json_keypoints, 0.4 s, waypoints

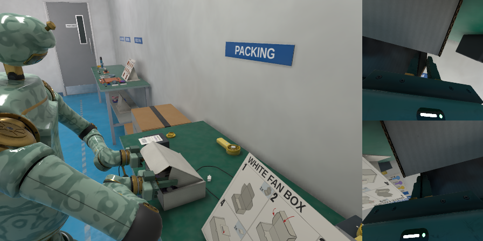R 493 -108 106, 99 -4 -16, 5 100 6, 2. L 492 100 106, 99 3 -17, -4 100 -5, 22. Base. Camera 259 -729 605, 37 85 -37, 91 -41 -2
{"right": {"points": [375.0, -103.0, 125.6, 492.8, -118.7, 105.4, 493.9, -96.7, 106.7]}, "left": {"points": [373.4, 96.1, 126.0, 490.8, 121.0, 104.8, 492.6, 79.3, 107.0]}, "base": [0.0, 0.0, 0.000]}

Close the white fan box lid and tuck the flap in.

{"right": {"points": [376.0, -102.6, 124.3, 493.4, -118.9, 103.0, 494.6, -98.9, 104.1]}, "left": {"points": [356.2, 95.5, 129.7, 473.4, 120.2, 107.4, 475.2, 78.3, 109.8]}, "base": [-0.1, 0.0, 0.000]}
